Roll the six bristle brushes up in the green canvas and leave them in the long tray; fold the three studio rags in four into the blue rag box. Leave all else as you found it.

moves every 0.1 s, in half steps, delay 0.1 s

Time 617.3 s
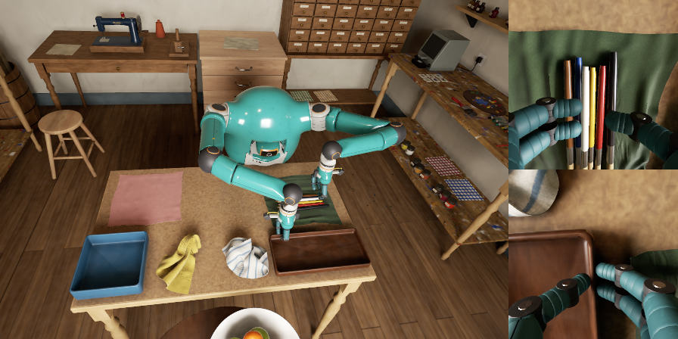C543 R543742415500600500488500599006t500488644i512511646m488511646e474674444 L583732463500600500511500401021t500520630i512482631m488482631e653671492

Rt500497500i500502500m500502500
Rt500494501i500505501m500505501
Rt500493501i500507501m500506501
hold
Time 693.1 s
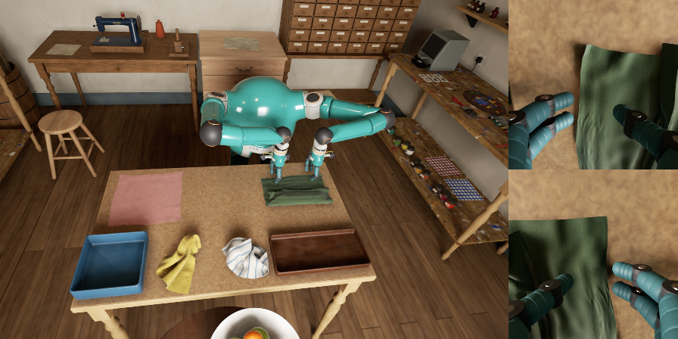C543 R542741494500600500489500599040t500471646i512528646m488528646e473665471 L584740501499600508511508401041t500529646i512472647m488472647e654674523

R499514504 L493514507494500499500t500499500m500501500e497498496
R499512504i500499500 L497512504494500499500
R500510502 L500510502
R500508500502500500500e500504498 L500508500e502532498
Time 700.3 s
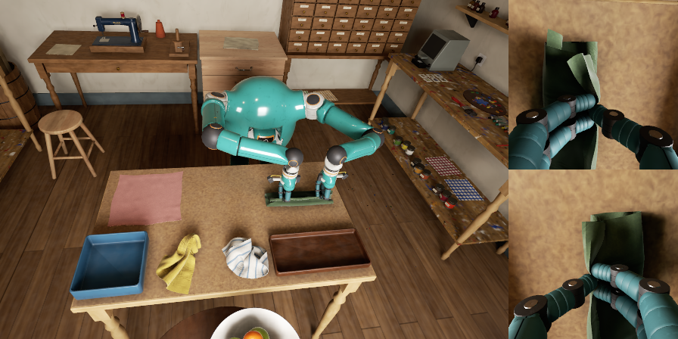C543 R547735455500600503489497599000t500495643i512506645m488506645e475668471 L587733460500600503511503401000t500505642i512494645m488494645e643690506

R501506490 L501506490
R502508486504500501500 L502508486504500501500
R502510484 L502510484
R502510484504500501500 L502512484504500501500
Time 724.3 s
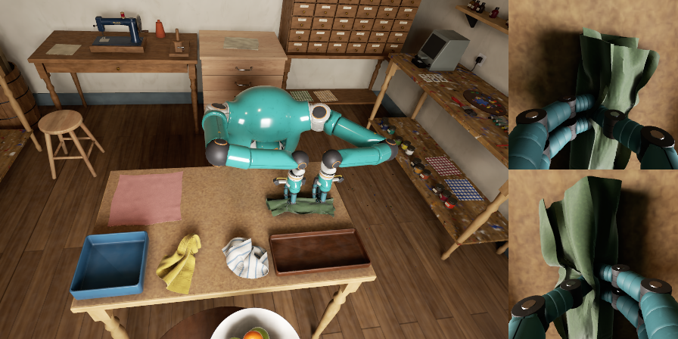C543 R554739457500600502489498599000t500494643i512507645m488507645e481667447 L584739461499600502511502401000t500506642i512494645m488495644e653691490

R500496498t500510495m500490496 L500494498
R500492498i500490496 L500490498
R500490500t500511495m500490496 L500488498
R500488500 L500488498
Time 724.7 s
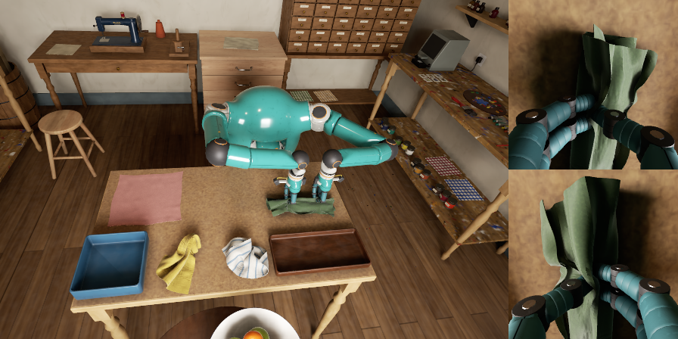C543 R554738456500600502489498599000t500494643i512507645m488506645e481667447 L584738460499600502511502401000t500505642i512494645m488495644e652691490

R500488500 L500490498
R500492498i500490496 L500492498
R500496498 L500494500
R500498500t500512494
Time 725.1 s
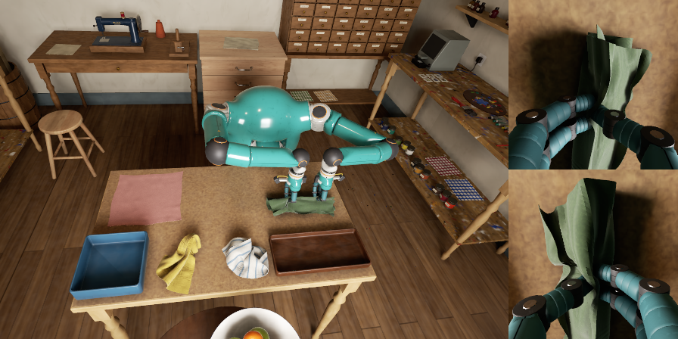C543 R554736456500600502489498599000t500494643i512507645m488506645e480666447 L584736460499600502511502401000t500505642i512494645m488495644e652690490

Rm500490495
hold
hold
hold
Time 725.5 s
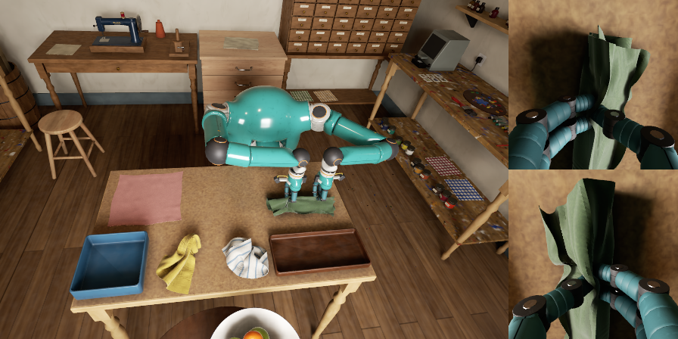C543 R554736456500600502489498599000t500494643i512507645m488506645e480666447 L584735460499600502511502401000t500505642i512494645m488495644e652690490

R498496498 L502496498
R499492496 L503492496
R501490494 L501490494
R501490494 L501490494
R501490496 L501490494
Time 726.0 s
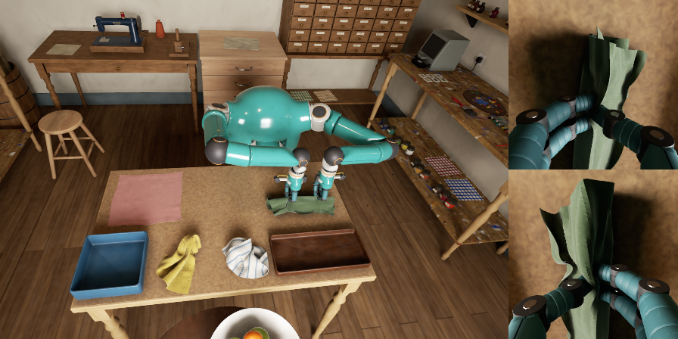C543 R554735456500600502489498599000t500494643i512507645m488506645e480665447 L585734459500600502511502401000t500505642i512494645m488495644e652689489

R500492498 L501492496
R500496498
hold
hold
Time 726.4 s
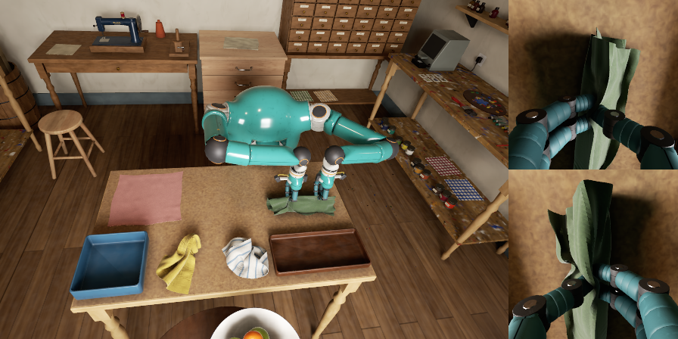C543 R554733455500600502489498599000t500494643i512507645m488506645e480664448 L585732459499600502511502401000t500505642i512494645m488495644e652688489

hold
hold
hold
hold
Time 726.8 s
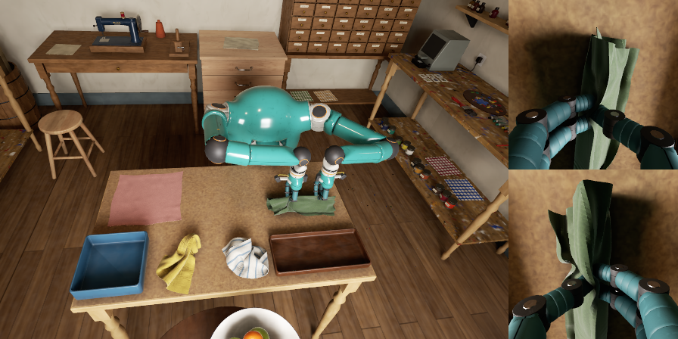C543 R555733455500600502489498599000t500494643i512507645m488506645e480664448 L585732459500600502511502401000t500505642i512494645m488495644e652688489

R501504494t500511495 L501504492t500491496i500508497m500507497
R502510486t500509495i500491496m500492496 L502510484t500492497i500507498m500506498
R500514482t500508496i500492497m500492497 L503514478t500493497m500505498
R501516480t500508497i500493497m500493497 L503514478
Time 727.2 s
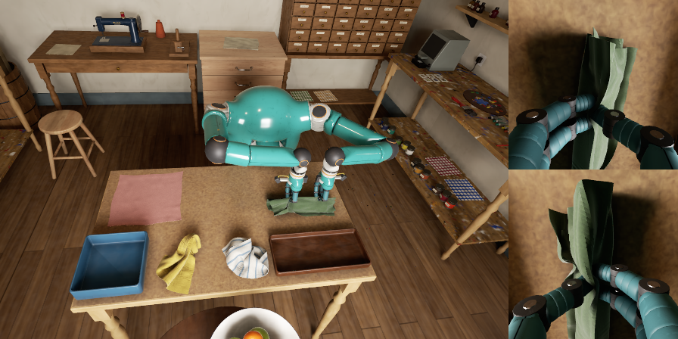C543 R555734453500600502489498599000t500494643i512507645m488506645e480665447 L585733457500600502511502401000t500505643i512494645m488494644e651689489

R502512482t500507497 L503512480t500494497
R502508486m500494497 L502508484i500506497m500505498
R501504490504500501500t500504498i500496498m500496498 L502504488502500500500t500497499i500504498m500503499
R501500492506500501500t500497501i500502500m500503500 L501500492506500501500t500504501i500497500m500497501
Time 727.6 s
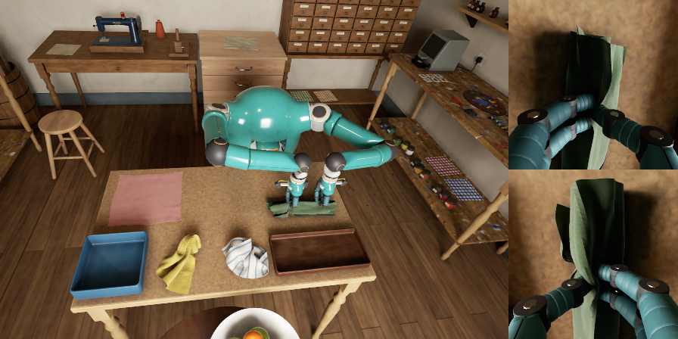C543 R555737450500600502489498599000t500494643i512507646m488506646e480668447 L585736453500600502511502401000t500506643i512494645m488494645e650691487

R501498494510500501500t500492502i500506501m500506501 L501498496510500501500t500508502i500493501m500493501
R501498496514500502500t500491502i500507501m500507501 L501498496514500502500t500510503i500492502m500492502
R501498496514500502500t500491502i500508501m500508501 L501498496514500502500t500509502i500492501m500491501e493490491
R502498498512500502500m500505500 L501498496512500502500
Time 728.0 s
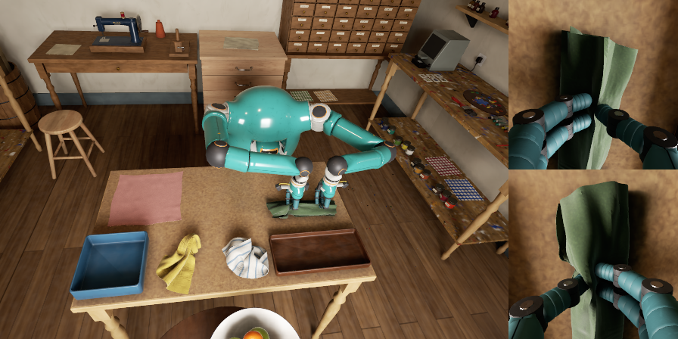C543 R555736449499599511489489599008t500487645i512512646m488512646e481670446 L585736452499599511511511401009t500513645i512488646m488488646e648690485

R502498500510500501500t500494500i500506500m500506500 L500498498510500501500t500506500i500494500m500494500
R500500500510500501500t500497500i500504500m500504500 L500500500510500501500t500504500i500496500
R500500500508500501500t500494500i500506500m500507500 L500502502508500501500t500506500i500494500m500494500e497492496
R502502500506500501500t500497500i500504500m500504500 L500502502506500501500t500504500i500496500m500496500e498486498
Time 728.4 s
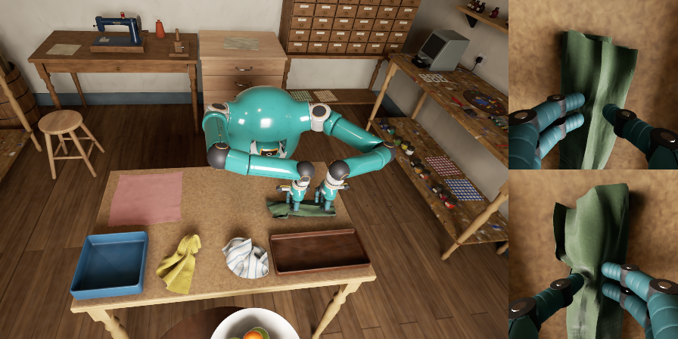C543 R555736449498598518489482598020t500481646i512518646m488517646e482671446 L585736451498598517511518402020t500519646i512482647m488482646e647690484

R502502502506500501500t500493500i500507500m500507500 L502500502506500501500t500506500i500494500m500494500
R502500502508500501500t500497500i500503500m500503500 L502500502506500501500t500504500i500496500m500496500
R500502502506500501500t500493500i500507500m500507500 L499504504508500501500t500506500i500493500m500493500
R501502504506500501500t500497500i500503500m500503500 L499504504506500501500t500503500i500496500m500496500
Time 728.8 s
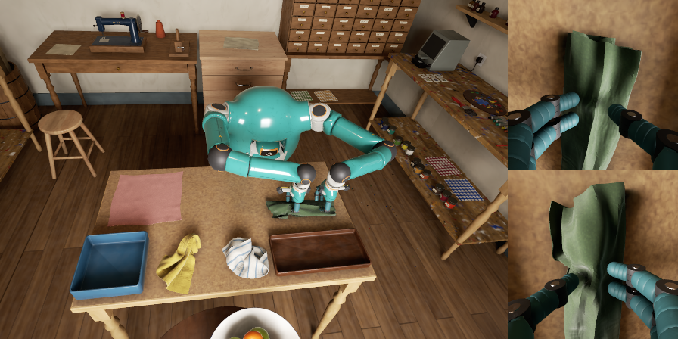C543 R555736449497597523489477597031t500475646i512524647m488524647e483673446 L586736452497598522511522403032t500525646i512477647m488477646e647689484

R501502504t500493500i500507500m500507500 L502502502504500501500t500507500i500493500m500493500
R501502504504500501500t500497500i500503500m500503500 L502502502504500501500t500504500i500496500m500497500
R501502504t500493500i500507500m500507500 L501502504t500507500i500493500m500493500
R501504504t500497500i500503500m500503500 L501502504t500503500i500497500m500496500
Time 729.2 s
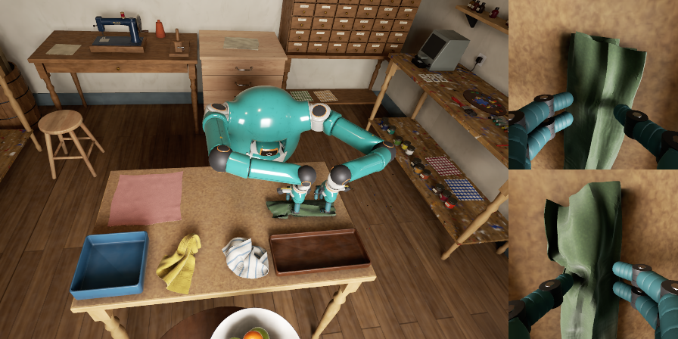C543 R556737450497597526490474596043t500469646i512529647m488529647e483674446 L586736453497597526511526404044t500531646i512470647m488470646e647689483

R501504504498500500500t500493500i500507500m500507500 L501504504t500506500i500494500m500493500
R501506506496500499500t500497500i500503500m500503500 L499506506496500499500t500503500i500496500m500496500
R501506506492500499500t500493500i500507500m500507500 L499508508492500499500t500507500i500493500m500494500
R501508508490500499500t500497500i500504500m500503500 L501508508488500498500t500504500i500496500m500497500
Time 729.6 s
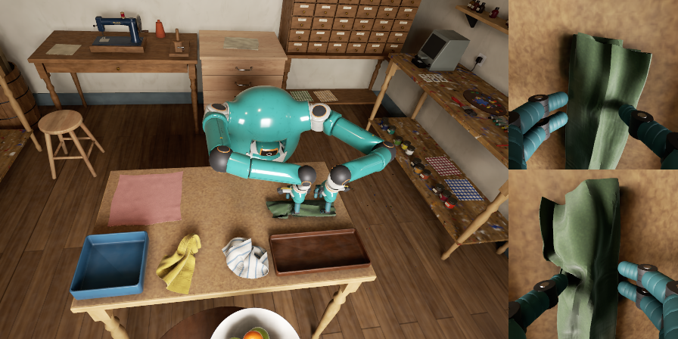C543 R556738451497597525489475596054t500464646i512535647m488535647e483674446 L586737454497597525511525404055t500536646i512465647m488464646e647689484

R501510508488500498500t500493500i500507500m500507500 L501508508488500498500t500506500i500494500m500494500
R501510508488500498500t500497500i500504500m500504500e500486502 L501508506488500498500m500496500
R499508506490500499500t500493500i500507500m500507500 L501508504490500499500t500506500i500494500m500493500
R499506504492500499500 L501506504492500499500
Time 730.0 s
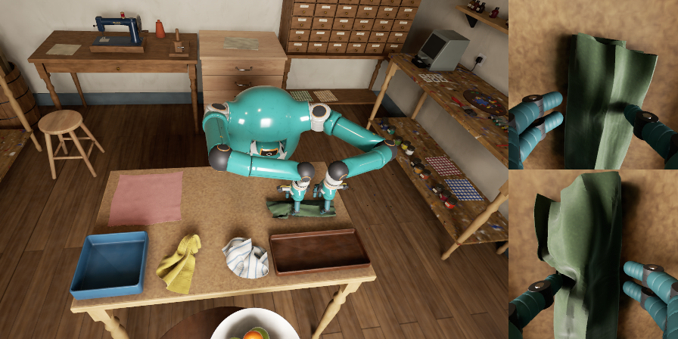C543 R556740453498599516489484598066t500458646i512541647m488541647e483671446 L586739455498599516511516402067t500542646i512459647m488459646e650689487

hold
R502500500498500500500
hold
R500500500
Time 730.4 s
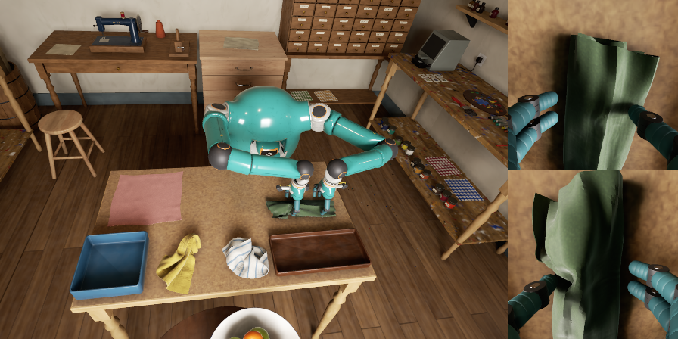C543 R556740453498599513489487599074t500454646i512545647m488545647e483671447 L586740456498599513511513401074t500546646i512455647m488455646e651689488

Ri500499500m500499500 L500502502498500500500t500499500i500501500m500501500
R500506502494500499500t500504500i500497500m500497500 L499506504492500499500i500501500
R499510506486500498500t500502500i500498500m500499500 L499508506488500498500
R499510506484500498500t500503500i500497500m500497500 L499510508486498498500t500496500i500503500m500503500
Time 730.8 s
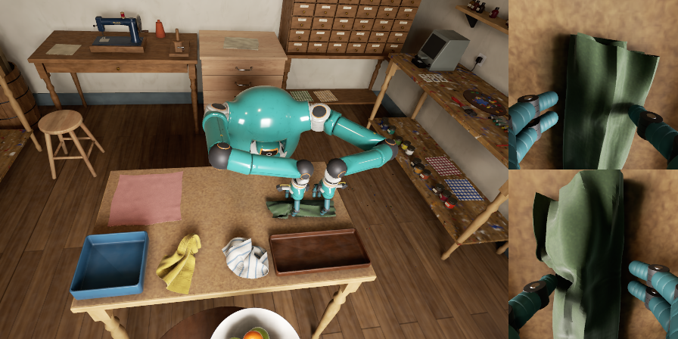C543 R556741453499600510489490599072t500455646i512544647m488544647e483670447 L586741456499600510511510401073t500546646i512456647m488455646e652689489

R499510506484500498500i500499500m500499500 L499510508484500498500t500498500i500502500m500502500
R497510504490500499500t500503500i500497500m500497500 L499510504488500498500t500497500i500503500m500503500
R499510504494500499500t500500499i500499500m500499500 L500510502494500499500t500499500i500501500
R500510502496500499500t500503500i500497500m500497500 L500510502496500499500t500497500i500503500m500503500
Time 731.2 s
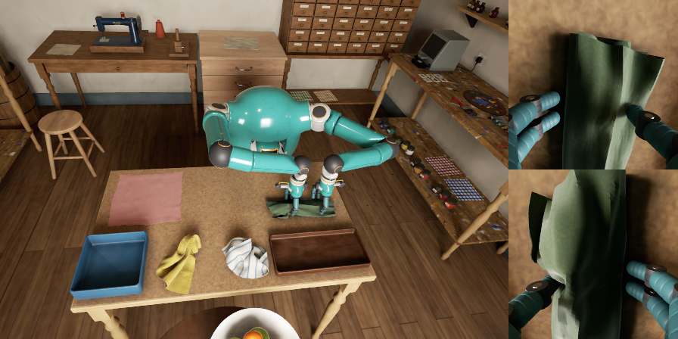C543 R556743454500600501489499599069t500457646i512542647m488542647e483669447 L586743457500600500511500401069t500543646i512458647m488457646e653690491

R500508502496500499500t500500499i500499500m500499500 L500508502496500499500t500500499i500501500m500501500
R500504500t500504500i500497500m500497500 L500504500t500496500i500503500m500503500
R500502498 Lt500498500m500503500
L500500498t500497500
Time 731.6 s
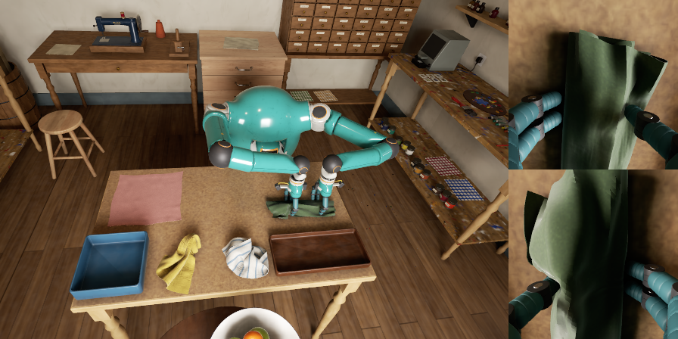C543 R556745454500600498489502599065t500458645i512540647m488540647e483669447 L586744457500600498511498401065t500541645i512459647m488459646e653690491

Rt500506499i500495499m500494499 L500500498t500498500i500503500m500503500
R500502498t500509499i500492499m500492499 L500500498t500497500
R501500496t500509499i500492499m500492499 L500500498t500494500i500505500m500505500
R500500498498500500500t500509499i500492499m500493499 L501500496t500490499i500507499m500507499
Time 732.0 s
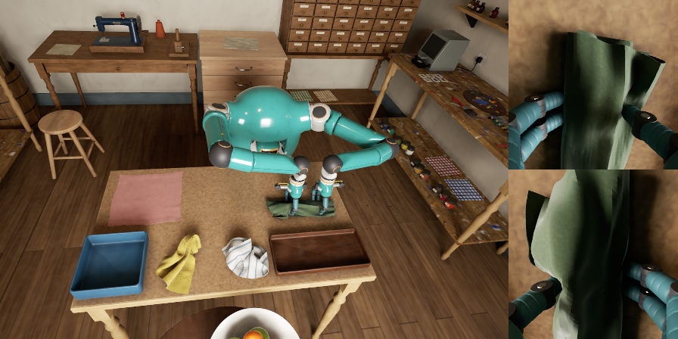C543 R556745454500600498489502599053t500465645i512536646m488535646e483669447 L586744457500600498511498401058t500538645i512463647m488463647e653690491

R500500498t500508499i500493500m500493500 L501500496498500500500t500490498i500508499m500508499
Ri500494500 Lt500491498i500508499m500508499
R501500496t500503500
Rm500497500 Lt500498500
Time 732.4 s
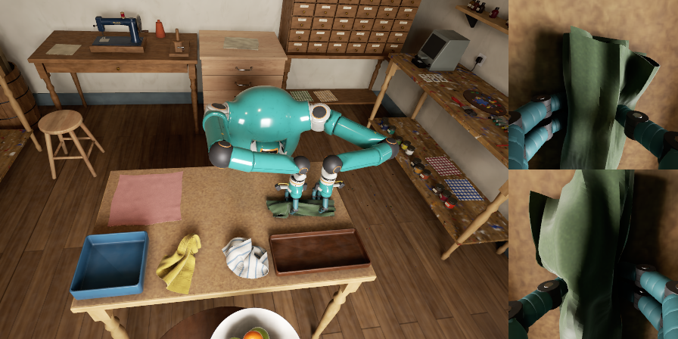C543 R556745453500600498489502599043t500471644i512531646m488530646e483669447 L586744456500600497511497401042t500528644i512470646m488469646e653690491

Rt500501500i500497500m500498500 Lt500499501i500502500m500503500
Rt500501500i500498500 Lt500500501i500501500m500502500
Rt500501500m500499500 Li500500501
Rt500501500i500499500 Lt500499500m500501500
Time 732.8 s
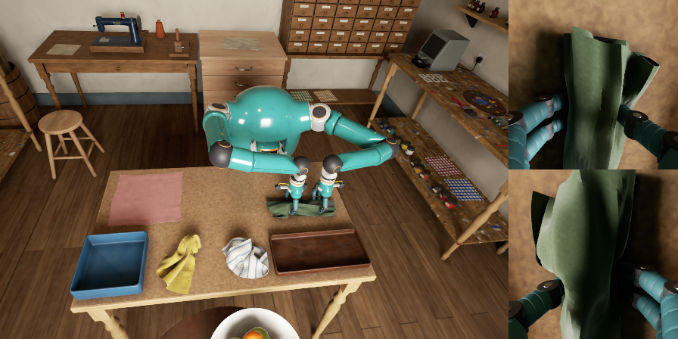C543 R556745453500600497489503599044t500469645i512530646m488530646e483669447 L586744456500600497511497401042t500530645i512471646m488470646e653690491

Rm500499500 L502502500t500499500
R506500501t500501500 L506500499t500500501m500501500
R512500502t500501500i500499500m500500501 L512500500m500500501
R516500502t500504500i500497500m500497500 L516500502t500496499i500504499m500503500
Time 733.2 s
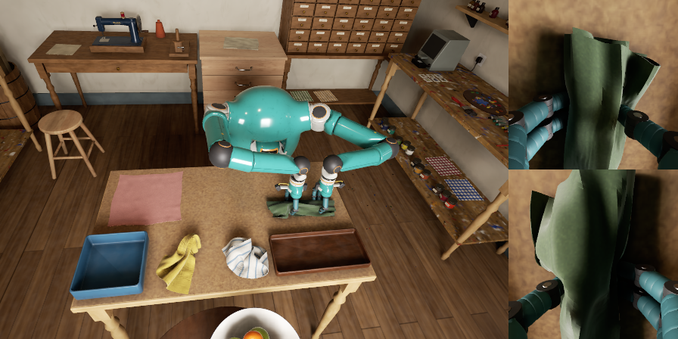C543 R557745453500600497489503599046t500468645i512531647m488530646e484669447 L587744456500600497511497401045t500531646i512470647m488469646e654690492

R518500502t500508499i500494499m500494499 L518500502t500492498i500506499m500506499
R524500503t500510498i500492498m500493498 L522500503t500489497i500508498m500508498
R528500504 L530500504
R534502504m500493499 L536502505
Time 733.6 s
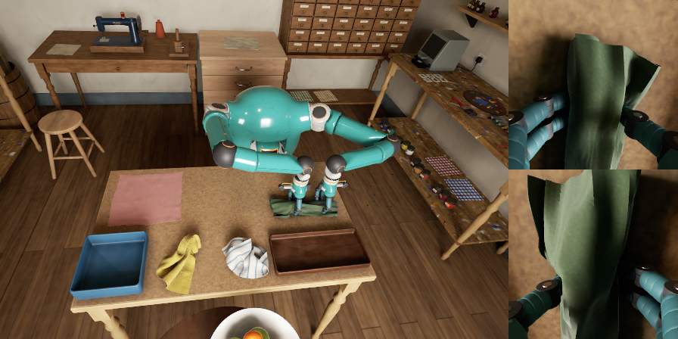C543 R561744454500600497489503599047t500467646i512531647m488530646e489670448 L591744457500600497511497401043t500530645i512471647m488469646e657688496

R540502505 L542504505t500491498
R546500506t500507499i500494500m500495500 L546504506
R550500507t500504499i500497500m500498500 L549506509t500495500m500506500
R552500507t500502500i500498501 L551506509t500496500i500502500m500505500
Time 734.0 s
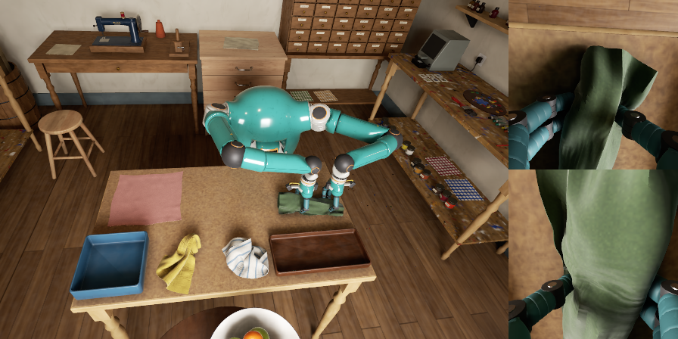C543 R569745454500600498489502599033t500475644i512525645m488524646e495671449 L598743457500600497511497401037t500526644i512475646m488470646e660686502

R552498507 L552504507500500498500
R550498505t500499501m500500501 L552502507i500501501
R548500504 L550500507t500500501
R548500506 L548498506t500501501
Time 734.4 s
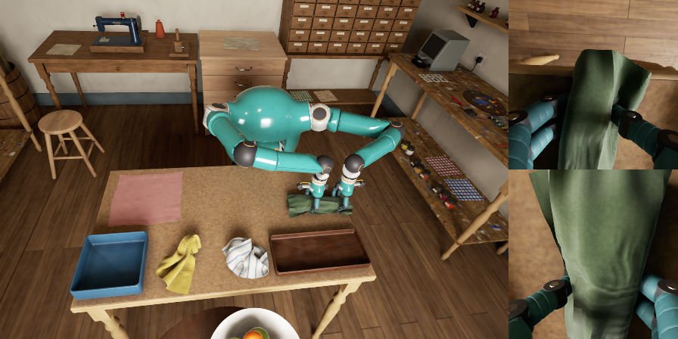C543 R581745456500600498489502599031t500476645i512523646m488523646e508673454 L611744459500600497511497401030t500523644i512477646m488475646e665681514

R546500506 L544498504
R540500505 L540500503
R534500504 L534500504
R528500504 L528500504
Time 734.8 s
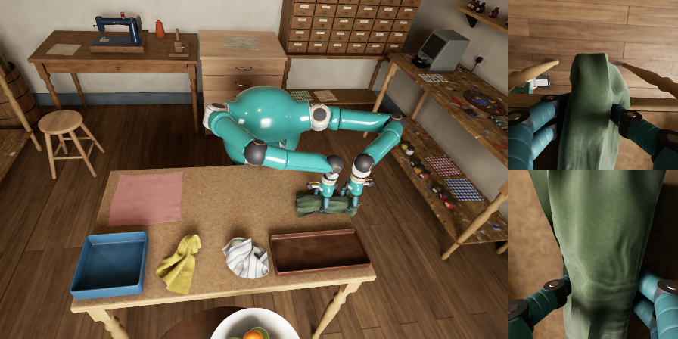C543 R589745457500600498489502599031t500475645i512523646m488523647e515674458 L619744460500600497511497401031t500524645i512477646m488475646e666677519

R520500503 L520500503
R510500501
L502500500
Li500499500
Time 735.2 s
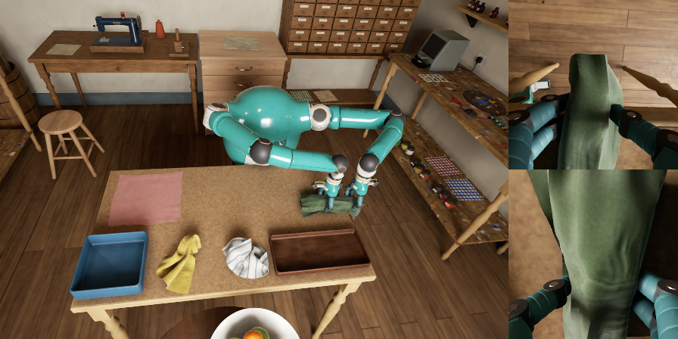C543 R594745457500600498489502599031t500475645i512523646m488523647e519675460 L623744461500600497511497401031t500524645i512478646m488475646e667675522

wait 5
Lt500501500
Lt500503500i500498500m500499500
L502502500t500508500i500493500m500495500
L502502500502500500500t500505500i500495500m500497500
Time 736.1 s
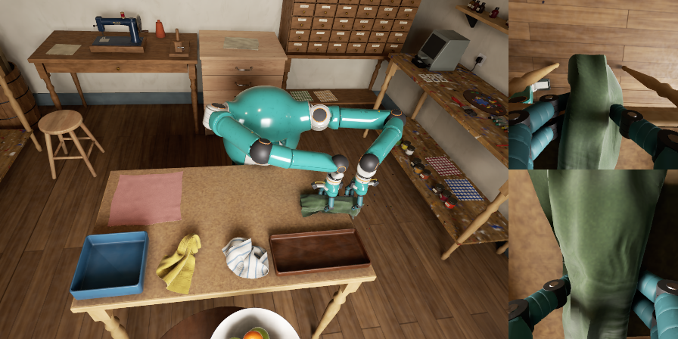C543 R594745457500600497489503599031t500475645i512524646m488523647e519675460 L623744460500600497511497401036t500527645i512475646m488473646e667675522

Lt500508500i500492500m500494500
hold
L500506498t500504500
L500510498m500497500
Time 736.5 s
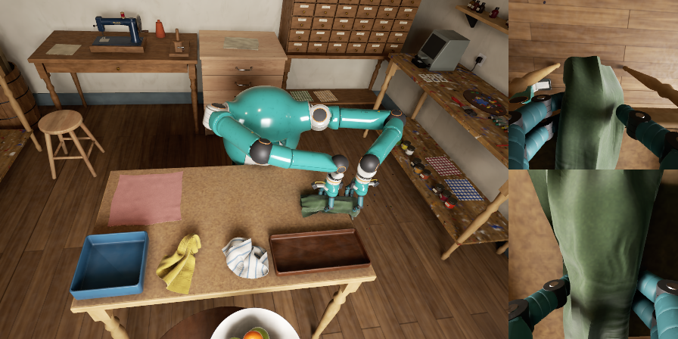C543 R594745457500600497489503599031t500475645i512523646m488523647e519675460 L624744460500600498511498401048t500533645i512468646m488469646e667676522

L502512500502500500500
L502512500
L500514500
L500514500t500501500i500499500
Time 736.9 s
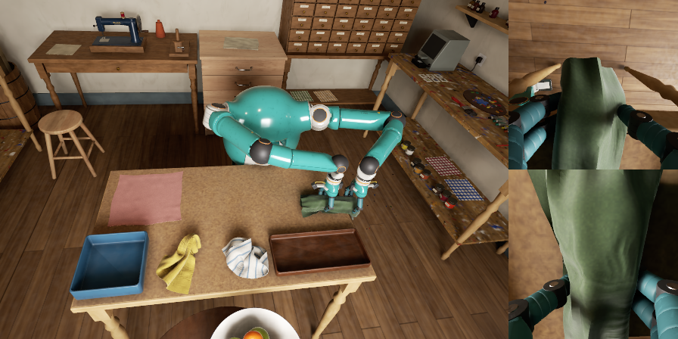C543 R594745457500600497489503599031t500475645i512523646m488523647e519675460 L624747460500600499511499401050t500534645i512467646m488467646e667677521

L500512500502500500500
L500512500e500498498
hold
hold
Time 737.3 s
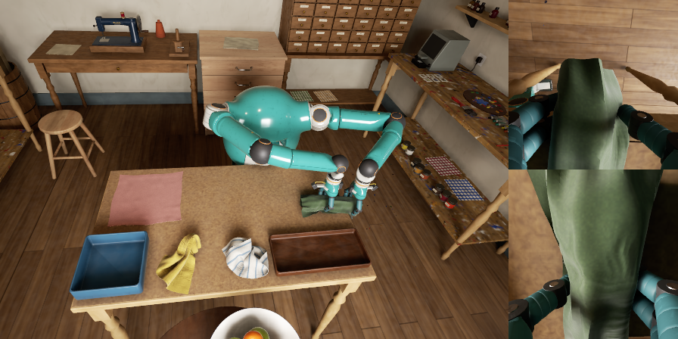C543 R594745457500600497489503599031t500475645i512523646m488523647e519675460 L624750460500600500511500401051t500535645i512466646m488466646e667678521

hold
Lt500499500i500501500m500501500
Lt500495500i500504500m500503500
Lt500499500i500501500m500500501
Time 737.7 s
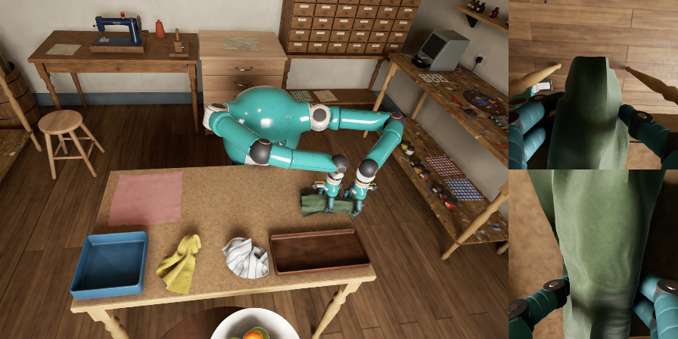C543 R594745457500600497489503599031t500475645i512523646m488523647e519675460 L624750460500600500511500401051t500534645i512467646m488467646e667677521

Lt500496500i500503500m500503500
Lt500499500i500500501m500500501
Lt500496500i500503500m500503500
Lt500493499i500506499m500505499
Lt500491498i500508498m500507498
Lt500491498i500507499m500507499
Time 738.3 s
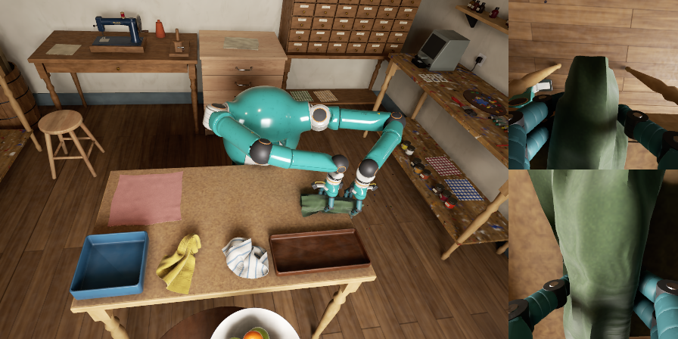C543 R594745457500600497489503599031t500475645i512523646m488523647e519675460 L624750460500600500511500401042t500529645i512471646m488470646e667677521

Lt500493498i500506499m500506499
L500502500i500505500m500505500
Lt500496500i500504500m500505500
Lt500496500i500504500m500504500
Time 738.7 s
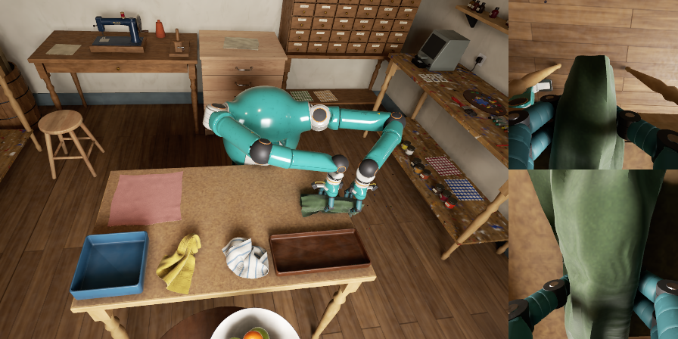C543 R594745457500600497489503599031t500475645i512523646m488523647e519675460 L624750460500600500511500401025t500520643i512478645m488477645e667677521

Lm500504500
Lt500496500i500504500m500504500
Lt500496500m500504500
Li500504500m500504500
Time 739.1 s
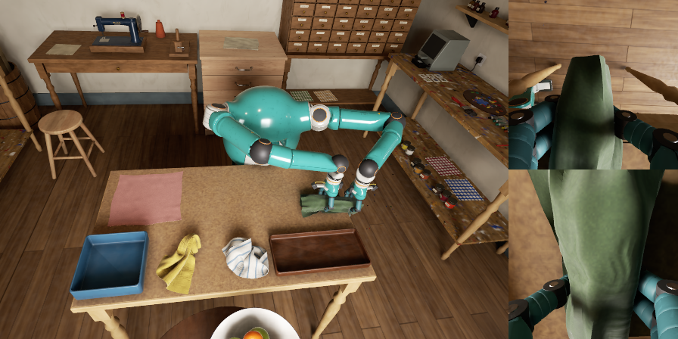C543 R594745457500600497489503599031t500475645i512523646m488523647e519675460 L624750460500600500511500401018t500516643i512482645m488481645e667677521

Lt500496499i500504499m500504499
Lt500496499i500504499m500504499
Lt500496499m500504499
Li500502500
